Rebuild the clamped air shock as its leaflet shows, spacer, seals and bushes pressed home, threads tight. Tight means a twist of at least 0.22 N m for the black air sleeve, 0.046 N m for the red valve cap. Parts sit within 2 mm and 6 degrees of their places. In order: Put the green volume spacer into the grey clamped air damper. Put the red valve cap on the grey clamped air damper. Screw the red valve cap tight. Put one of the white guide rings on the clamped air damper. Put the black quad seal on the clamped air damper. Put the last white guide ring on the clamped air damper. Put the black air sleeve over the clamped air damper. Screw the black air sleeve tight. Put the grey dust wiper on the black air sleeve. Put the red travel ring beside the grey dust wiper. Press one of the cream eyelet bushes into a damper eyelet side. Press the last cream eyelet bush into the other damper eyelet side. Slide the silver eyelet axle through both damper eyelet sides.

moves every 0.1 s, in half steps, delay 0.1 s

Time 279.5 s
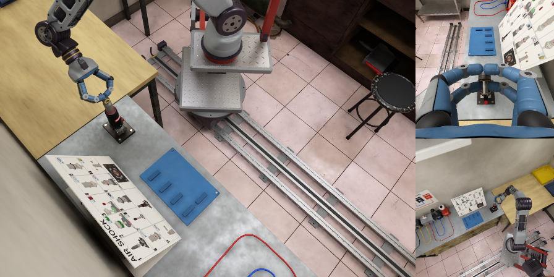C565 R424719390557561444430500429000t518490628i518506628m482512630r482488630e458622452

Rt500492502i500512503m500507501r500493501
Rm500507501r500493501
Rm500504501r500496501
Rr500499500
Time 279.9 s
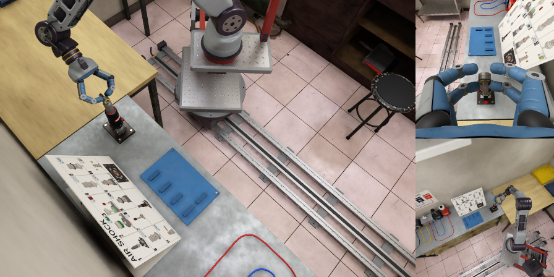C565 R424719390557561444430500429020t518482631i518518631m482518631r482481631e458622452

hold
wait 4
R497500503
R493500508
R484500516
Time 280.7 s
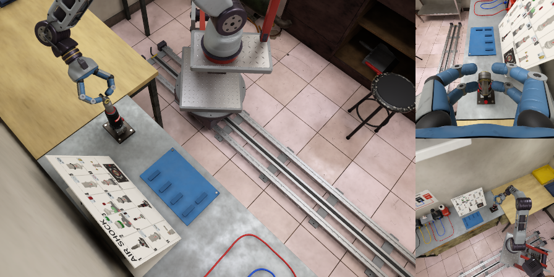C565 R424719391557561444430500429022t518481631i518519631m482519631r482481631e458622452

R480500521
R480500521
R486500516
R491502508
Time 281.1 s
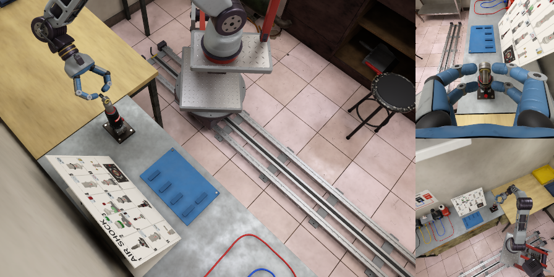C565 R420719394557561444430500429022t518481631i518519631m482519631r482481631e456623454

hold
R500500500
hold
hold
